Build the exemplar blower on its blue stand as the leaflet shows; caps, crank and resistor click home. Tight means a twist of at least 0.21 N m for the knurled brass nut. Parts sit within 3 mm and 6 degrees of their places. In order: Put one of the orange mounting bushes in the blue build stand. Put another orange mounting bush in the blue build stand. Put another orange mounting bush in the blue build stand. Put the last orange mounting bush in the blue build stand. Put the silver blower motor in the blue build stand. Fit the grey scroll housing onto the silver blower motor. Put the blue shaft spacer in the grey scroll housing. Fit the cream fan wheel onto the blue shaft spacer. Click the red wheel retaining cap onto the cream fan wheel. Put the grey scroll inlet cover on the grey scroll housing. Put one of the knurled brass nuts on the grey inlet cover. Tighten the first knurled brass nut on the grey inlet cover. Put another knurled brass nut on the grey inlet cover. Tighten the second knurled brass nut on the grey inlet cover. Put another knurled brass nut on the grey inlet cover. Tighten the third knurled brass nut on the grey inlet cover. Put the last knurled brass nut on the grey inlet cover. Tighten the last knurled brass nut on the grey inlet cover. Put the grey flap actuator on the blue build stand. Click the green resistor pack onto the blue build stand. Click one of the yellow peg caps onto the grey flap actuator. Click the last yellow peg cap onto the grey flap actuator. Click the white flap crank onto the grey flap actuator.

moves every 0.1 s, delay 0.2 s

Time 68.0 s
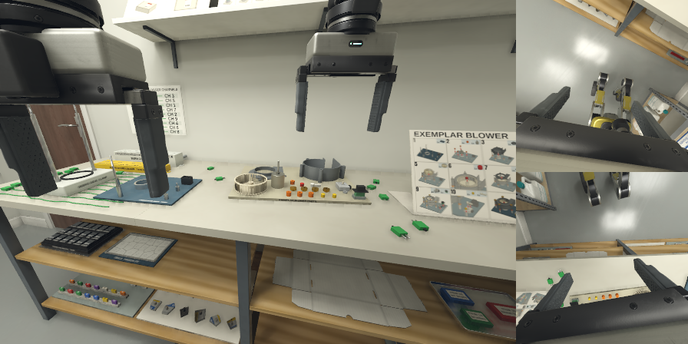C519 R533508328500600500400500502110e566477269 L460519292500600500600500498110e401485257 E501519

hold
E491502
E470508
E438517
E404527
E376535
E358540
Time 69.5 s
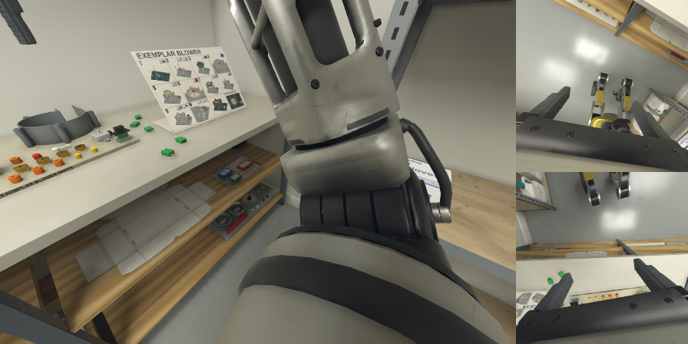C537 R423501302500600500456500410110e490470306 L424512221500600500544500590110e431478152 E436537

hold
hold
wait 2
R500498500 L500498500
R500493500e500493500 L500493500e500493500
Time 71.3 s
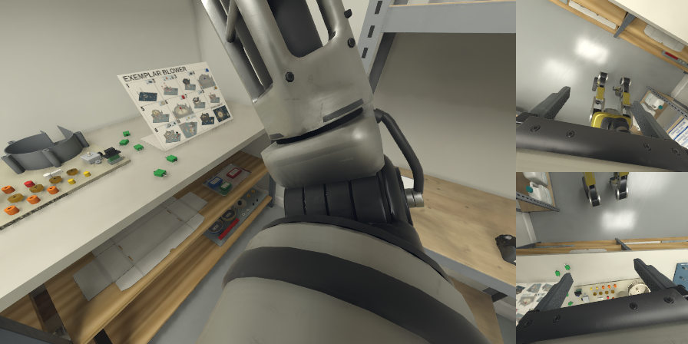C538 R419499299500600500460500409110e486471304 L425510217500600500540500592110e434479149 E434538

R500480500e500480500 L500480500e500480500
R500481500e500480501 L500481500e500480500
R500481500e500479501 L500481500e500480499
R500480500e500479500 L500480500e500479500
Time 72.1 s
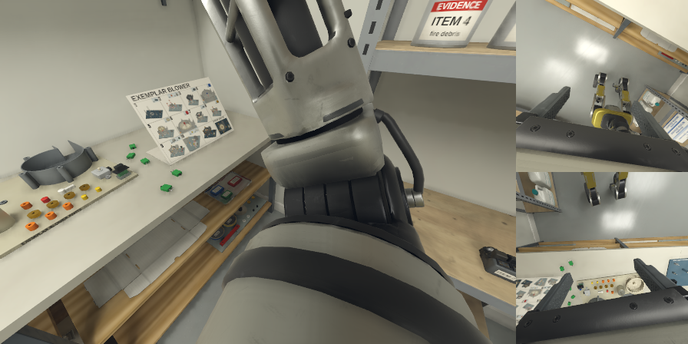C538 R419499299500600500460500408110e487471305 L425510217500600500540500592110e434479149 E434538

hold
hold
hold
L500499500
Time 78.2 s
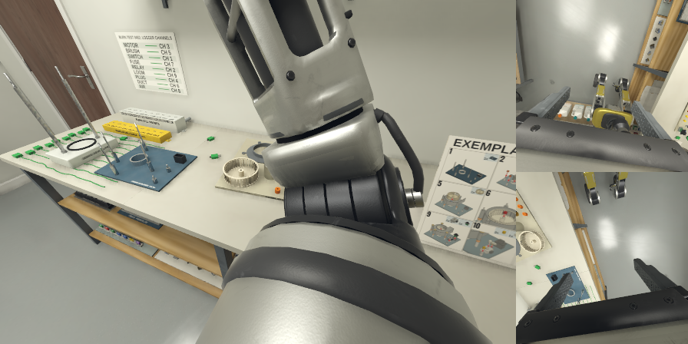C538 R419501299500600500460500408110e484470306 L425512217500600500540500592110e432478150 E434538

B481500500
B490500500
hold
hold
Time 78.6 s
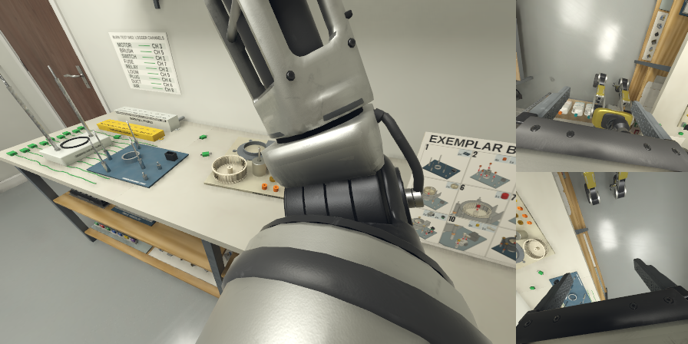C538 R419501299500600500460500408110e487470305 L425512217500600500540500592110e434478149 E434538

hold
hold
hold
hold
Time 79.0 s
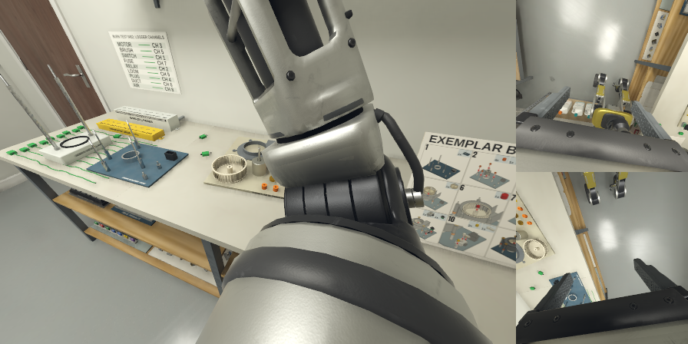C538 R419501299500600500460500409110e487470305 L425512217500600500540500592110e434478149 E434538

R500501502499501500500
R500503504498502500500
R500506508497503500500
R500509511495504499500e500507516
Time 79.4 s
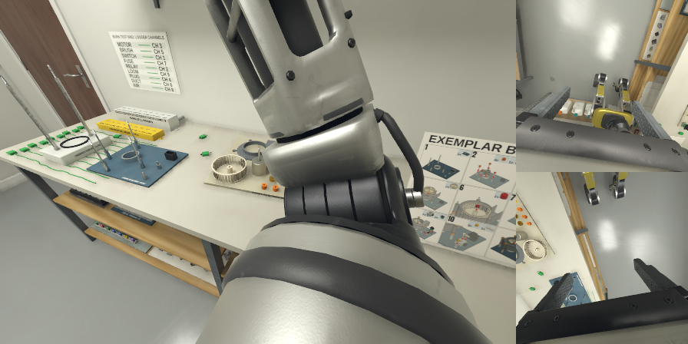C538 R419501299500600499459499409110e487470306 L425512217500600500540500592110e434478149 E434538

R500512514493505499500e500510521
R501515517492507499500e502513525
R502517519491508499500e504515527
R502520522490510499500e505518530
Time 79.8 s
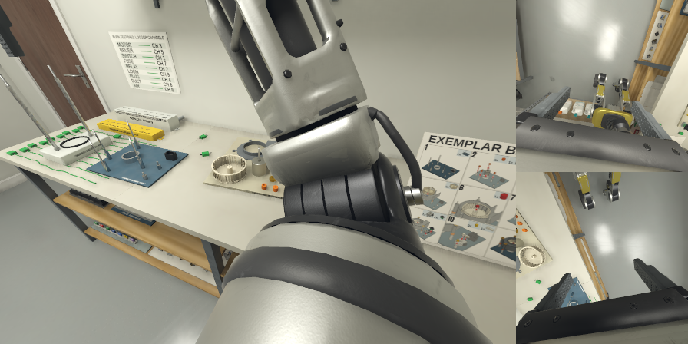C538 R419505304501600491453492412110e487473312 L425512217500600500540500592110e434478149 E434538

R503522524489511499500e507521533
R505525527489512498500e509524534
R507528529488514498500e512527535
R509530530487516498500e516531536
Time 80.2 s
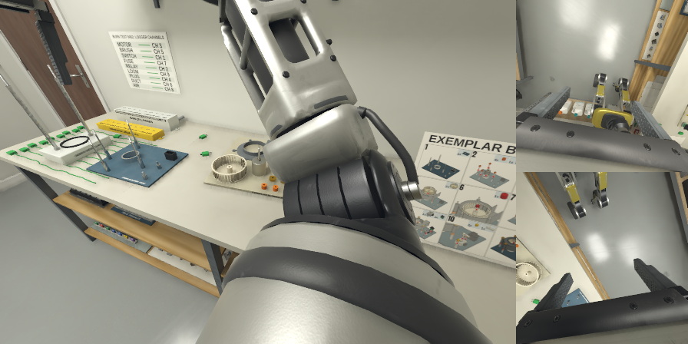C538 R421514313500597476440481422110e489480324 L425512217500600500540500592110e434478149 E434538

R512532532487518497500e519534535
R515533533487519497500e523537533
R518535533487520497500e527538530
R521536534488521496500e533539526
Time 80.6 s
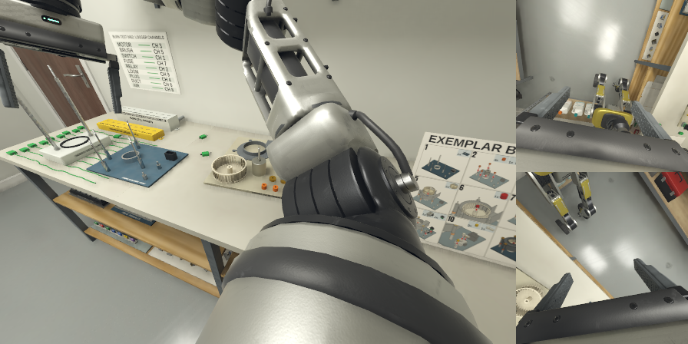C538 R424525325496592461425471441110e496493339 L425512217500600500540500592110e434478149 E434538

R525536535488523495500e534540523
R529536535489524495500e540539518
R533536534490525495500e543536513
R537534533490526494500e547533507
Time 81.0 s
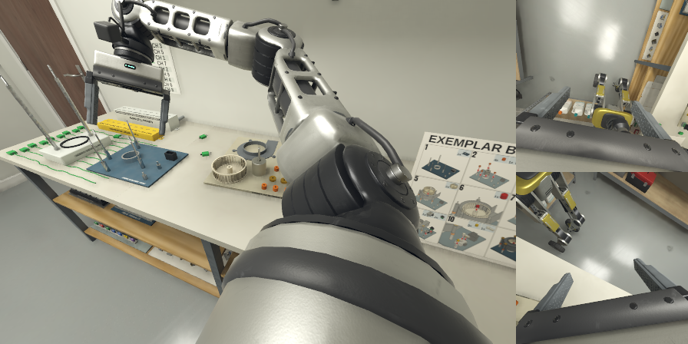C538 R435542341485583446408468478110e509510351 L425512217500600500540500592110e434478149 E434538

R540533532491526494500e548530502
R543531531493526493500e549526497
R546528529494526493500e549521492
R549525527495527493500
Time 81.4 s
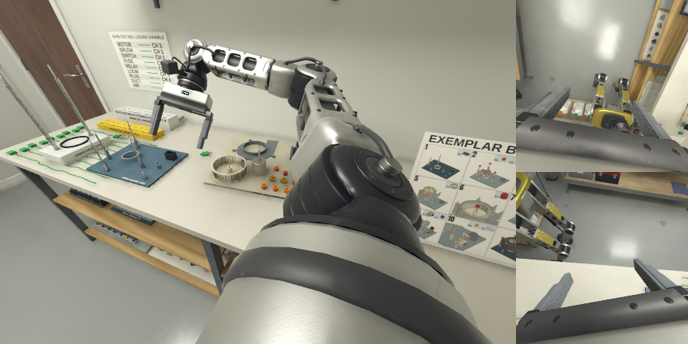C538 R451557355470577444405476518110e528524354 L425512217500600500540500592110e434478149 E434538

R550522525496526492500
R551519522497525492500e543509482 Le500500500
R550515519498524492500e542504479
R550511517500522492500e539499478
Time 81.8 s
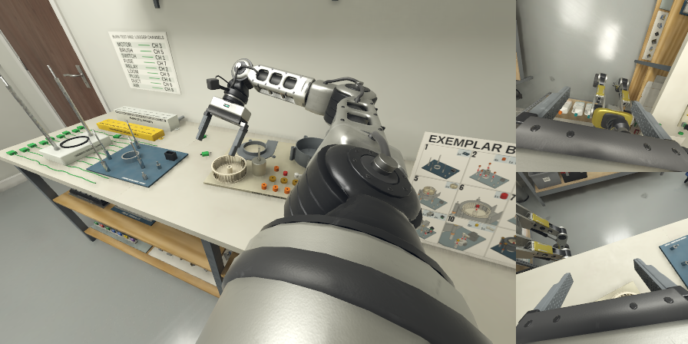C538 R471567366458577452417488555110e549532350 L425512217500600500540500592110e434478149 E434538

R547507514500521493500e533497479
R544505512500519493500e529495479
R541503509501517493500e525494479
R537501508502516493500e521492479
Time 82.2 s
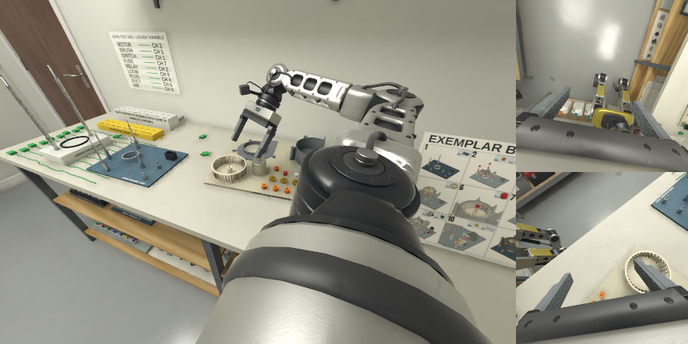C538 R492572373453582467439497579110e565533340 L425512217500600500540500592110e434478149 E434538

R532499506502514494500e518491481
R527499504501511495500
R521498503501508497500
R516498502501506498500
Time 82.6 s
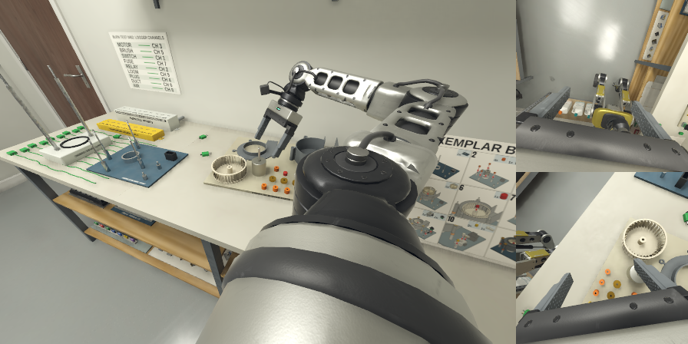C538 R507571376455587479458500591110e575529332 L425512217500600500540500592110e434478149 E434538

R511499501501505498500
R505499501
hold
hold
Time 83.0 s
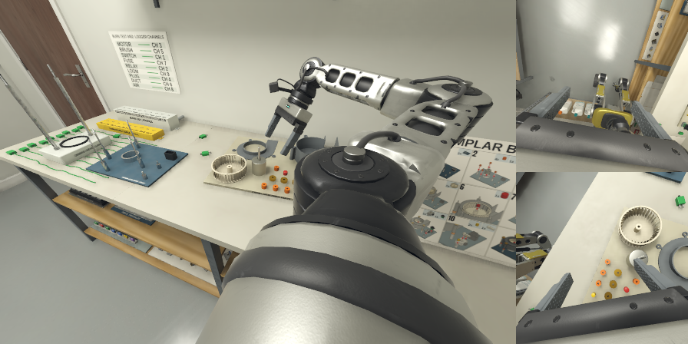C538 R513571377456588484466500594110e579528327 L425511217500600500540500592110e434478149 E434538

hold
hold
R501522497500500500460
R502544495500501500460
R503554494499501500460
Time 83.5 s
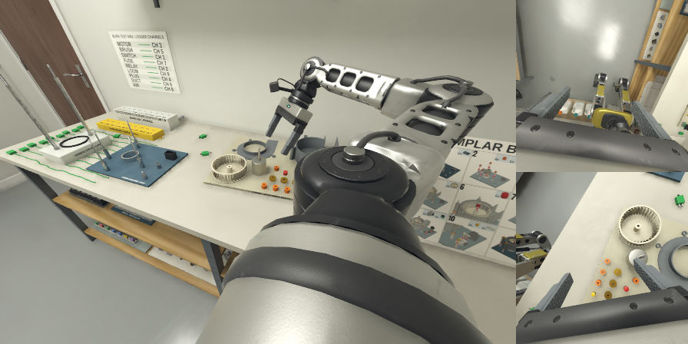C538 R514571377456588484466500594110e579528327 L425511217500600500540500592110e434478149 E434538

R503553494500501500460
R503549494500501500466
R503544494500501500500e500509502
R502534497
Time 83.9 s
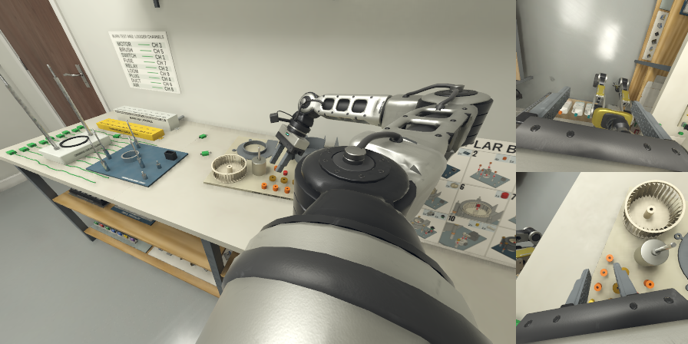C538 R514591375456588484467500594041e580529326 L425511217500600500540500592110e434478149 E434538

R500523499
R500512500
hold
hold
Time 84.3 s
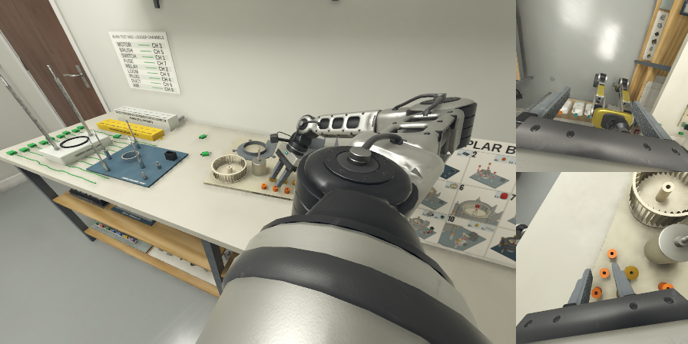C538 R515607373455588484468501595036e579533327 L425512217500600500540500592110e434478149 E434538

hold
R501511500
R501520501
R501519501
R500511500
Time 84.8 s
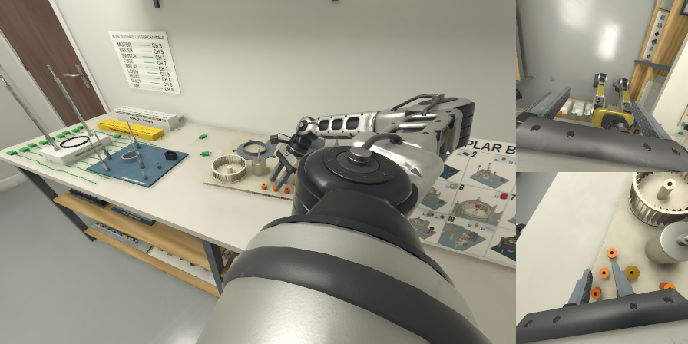C538 R515609374455588485468500595036e578533328 L425512217500600500540500592110e434478149 E434538

R500505500
hold
hold
hold
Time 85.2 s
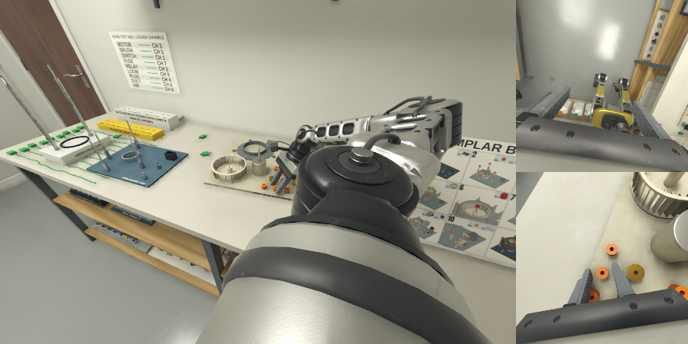C538 R516615374455588485468500595036e577534329 L425512217500600500540500592110e434478149 E434538

R500500500500500500464
hold
hold
hold
hold
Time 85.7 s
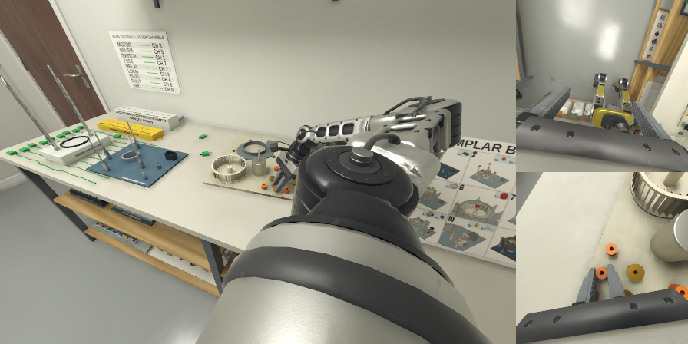C538 R516615374455588485468500595019e577534329 L425512217500600500540500592110e434478149 E434538

hold
R499492500
R499478500
R496467504e504495496
R489462512500501500500e499497503
R480462520e491499512
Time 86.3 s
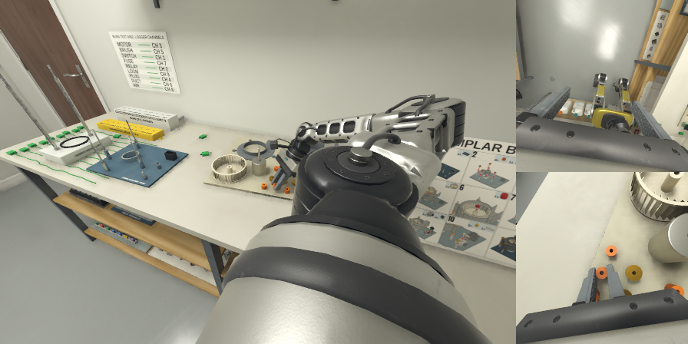C538 R515611374455588485468500595019e578533328 L425512217500600500540500592110e434478149 E434538

R476464524500501500500
R475465525
R475466525500501500500
R476467524500502500500
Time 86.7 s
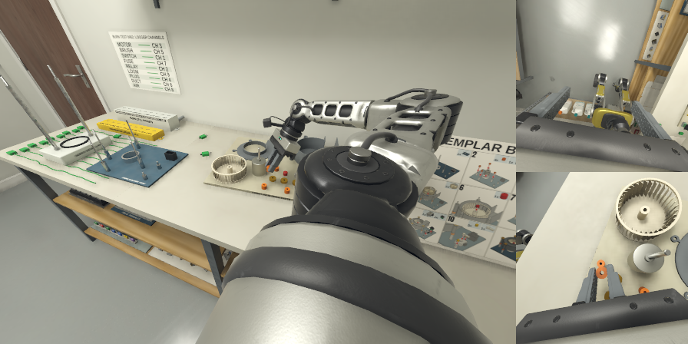C538 R510597380455588485469500595019e574532332 L425512217500600500540500592110e434478149 E434538

R478470522
R482475519
R486482514
R491489509
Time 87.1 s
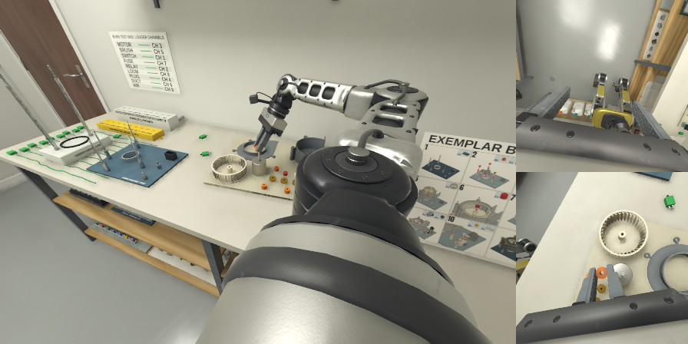C538 R498581391455588486471500596019e565531340 L425512217500600500540500592110e434478149 E434538

R496495504500501500500
hold
hold
hold
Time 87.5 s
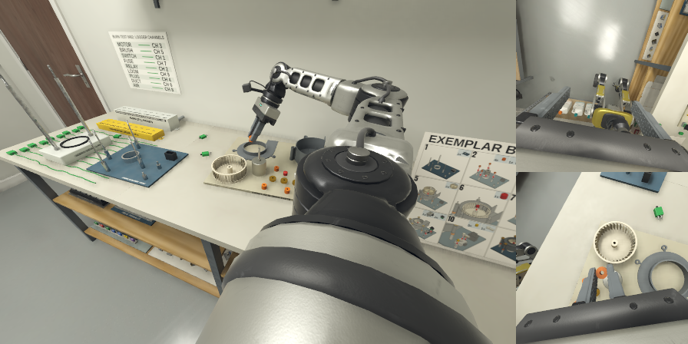C538 R494575395455588486471501596019e560531344 L425512217500600500540500592110e434478149 E434538

B502500500
B507500500
B515500501
B523500501
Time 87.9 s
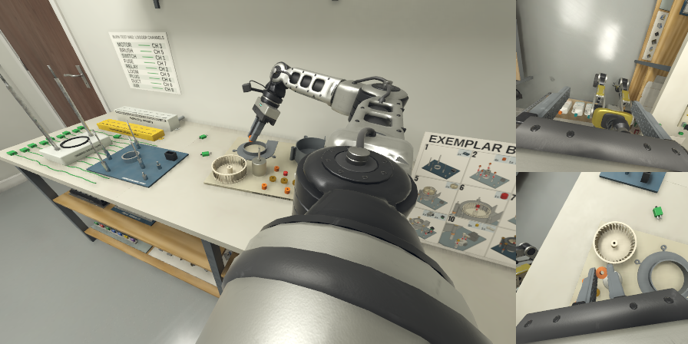C538 R494575395455588486472500596019e560531344 L425512217500600500540500592110e434478149 E434538

B530500501
B537500501
B544500502
B550500502
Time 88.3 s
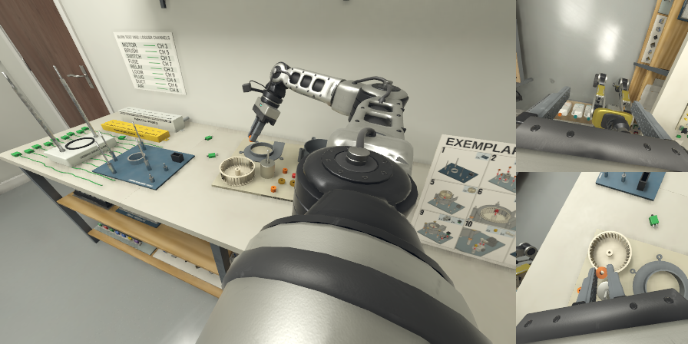C538 R494575395455588486472500596019e560531344 L425512217500600500540500592110e434478149 E434538

B555500502
B560500502
R500500500 B564500502
B568500502
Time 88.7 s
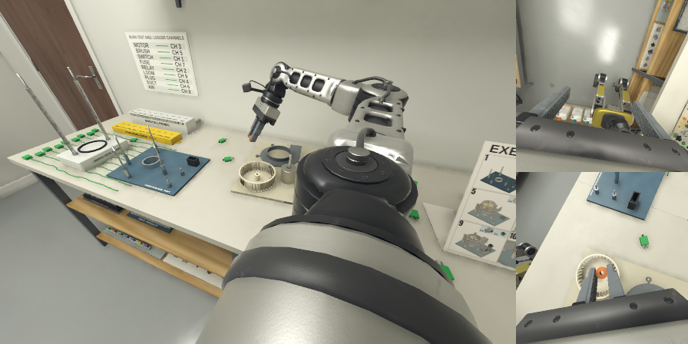C538 R494575395455588486472500596019e563531343 L425512217500600500540500592110e437478148 E434538

B570500503
B572501503
B573501503
B573500502
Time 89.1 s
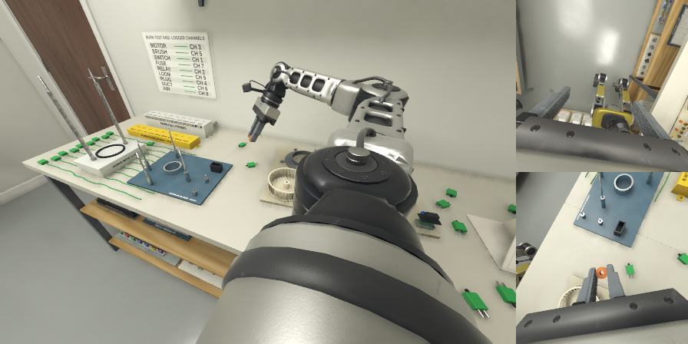C538 R494575395455588486472500596019e564531342 L425512217500600500540500592110e437478148 E434538

B573500502
B571500503
B569500503
B565500502
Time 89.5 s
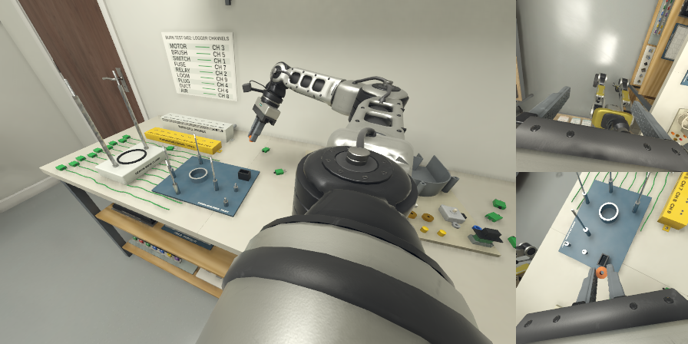C538 R494575395455588486472501596019e560531344 L425512217500600500540500592110e434478149 E434538

B561500502
B557500502
B552500502
B546500502
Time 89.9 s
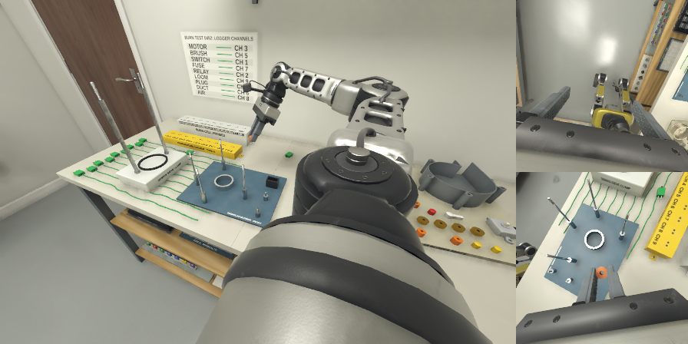C538 R494575395455588486472501596019e563531342 L425512217500600500540500592110e437478148 E434538

B539500502
B532500501
B524500501
B517500500
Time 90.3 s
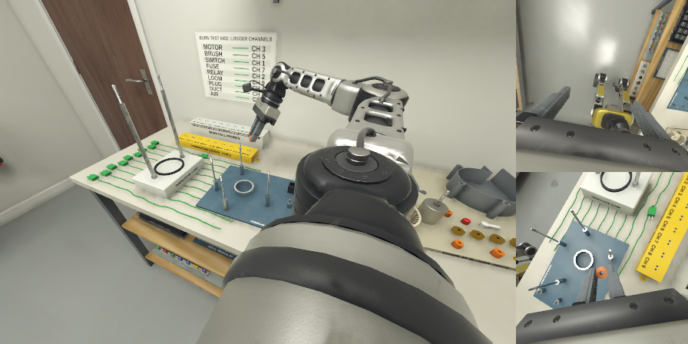C538 R494575395455588486472501596019e562531343 L425512217500600500540500592110e436478148 E434538

B510500500
hold
hold
hold
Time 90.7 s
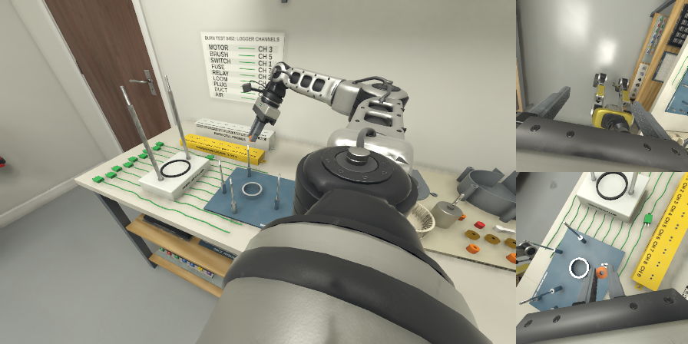C538 R494575395455588486472501596019e560531344 L425512217500600500540500592110e434478149 E434538

hold
hold
hold
hold
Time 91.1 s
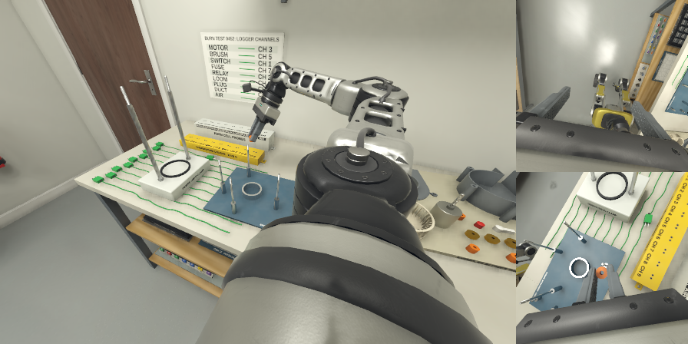C538 R494575395455588486472500596018e560531344 L425512217500600500540500592110e434478149 E434538

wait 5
R496502499
R493504498
R491505498
R492505499
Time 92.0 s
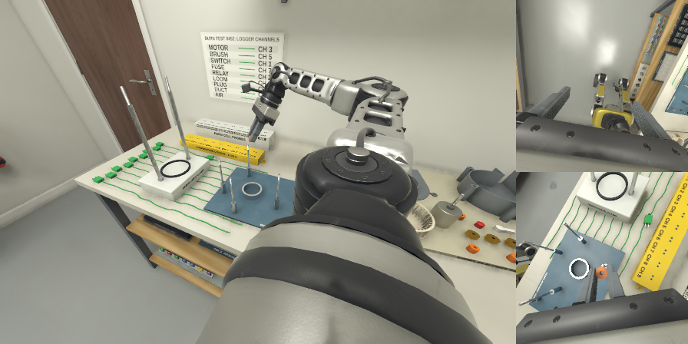C538 R494576395455588486472500596018e560531344 L425512217500600500540500592110e434478149 E434538

R495505499
R498505499
R500506500
R500509500
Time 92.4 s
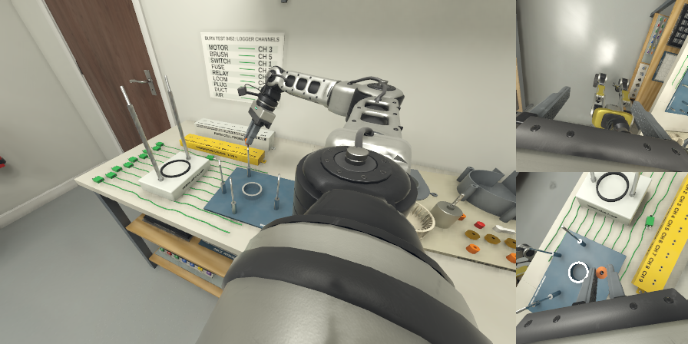C538 R491578394455588486472501596018e559531345 L425512217500600500540500592110e434478149 E434538

R500517500
R500526500501500500500
R500531500
R500532500
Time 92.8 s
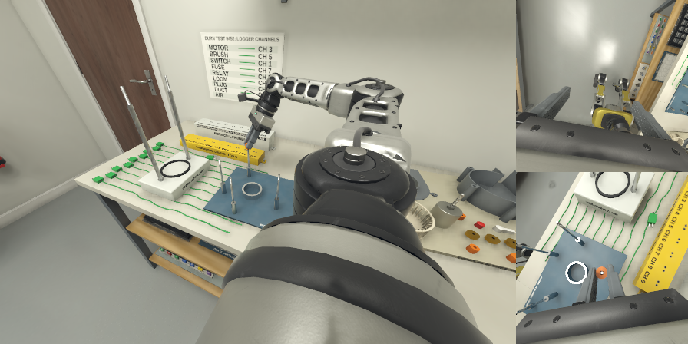C538 R491584395455588486472500596018e559531345 L425512217500600500540500592110e434478149 E434538

R500532500
R500530500
R500525500
R500519501
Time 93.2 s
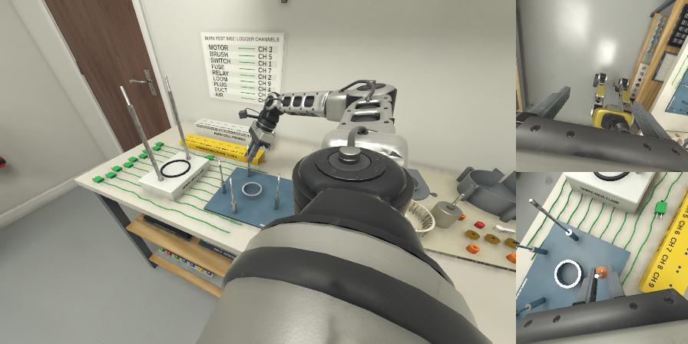C538 R490597394455588487472500596018e557531346 L425512217500600500540500592110e434478149 E434538

R500511500
R500503500
hold
hold
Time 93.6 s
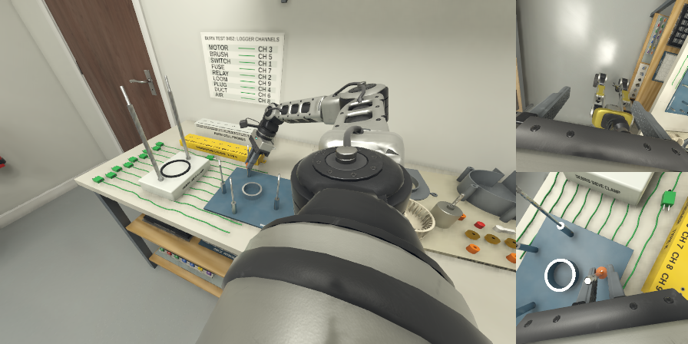C538 R490604395455588487472500596018e555532347 L425512217500600500540500592110e434478149 E434538

R500500500500500500512
hold
hold
hold
R501494500
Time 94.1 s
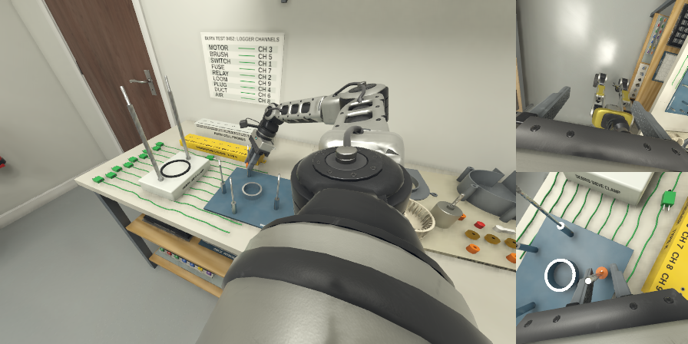C538 R490604395455588487472500596030e555532347 L425512217500600500540500592110e434478149 E434538

R501483500
R500468500
R499454500
R503448497e512500494
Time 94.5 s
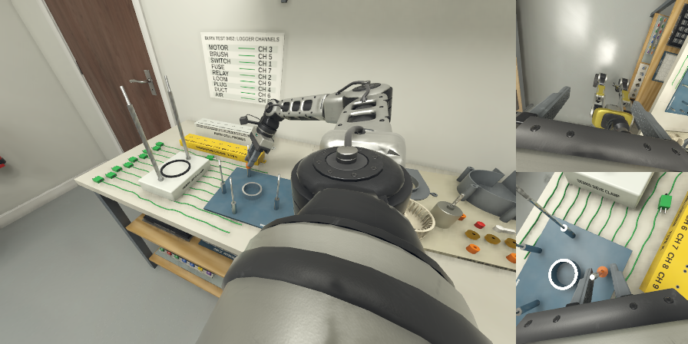C538 R491599395455588487472500596030e556531346 L425512217500600500540500592110e434478149 E434538

R510450490
R520463480
R531482469
R537496464e539499466
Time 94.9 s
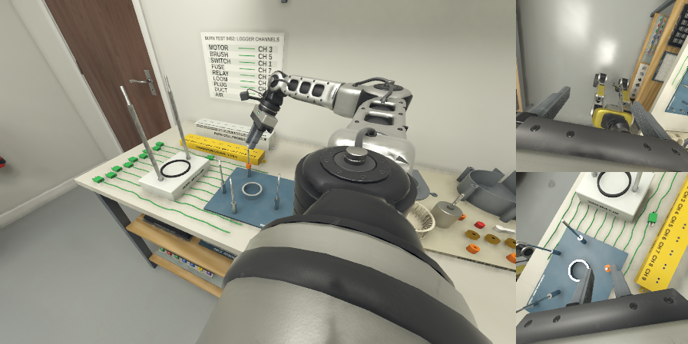C538 R493578392455588487472499596030e562531343 L425512217500600500540500592110e434478149 E434538

R538500463e536502464
R532501468e528501468
R523501476
R514501485
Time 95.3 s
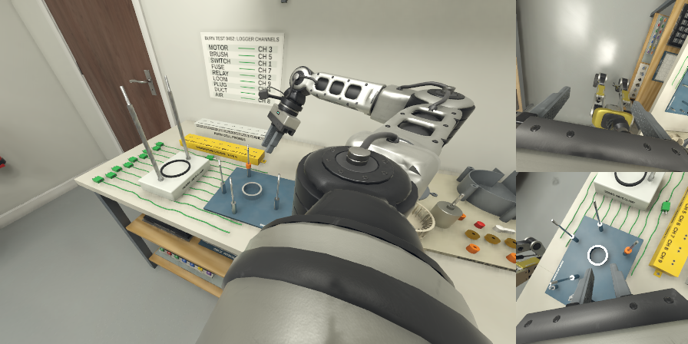C538 R507576379455589488472499596030e577530330 L425512217500600500540500592110e434478149 E434538

hold
R501501499499500500500
hold
hold
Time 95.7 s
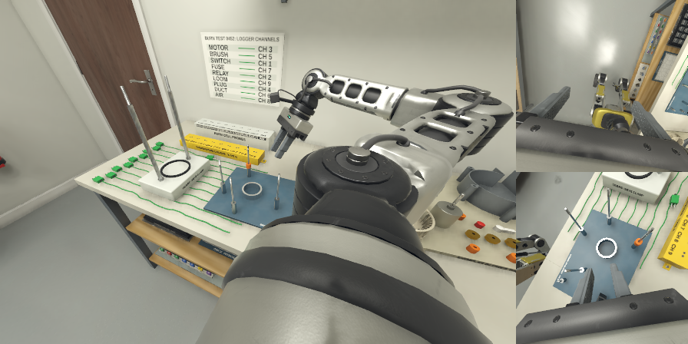C538 R514576372455588487472499596030e583530322 L425512217500600500540500592110e434478149 E434538

B498500500
B493500500
B485500500
B477500500
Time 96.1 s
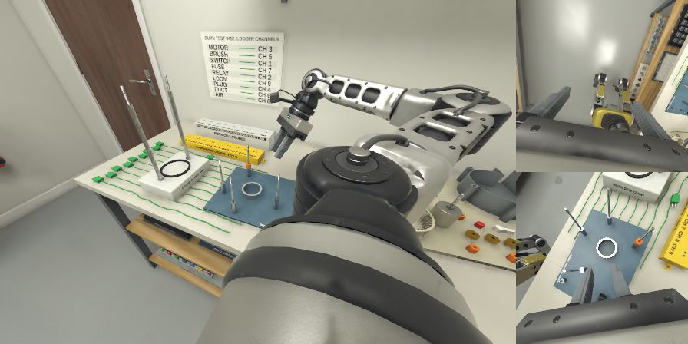C538 R514576372455588487472500596030e582530322 L425512217500600500540500592110e434478149 E434538

B469500499
B462500499
B455500499
B449500500
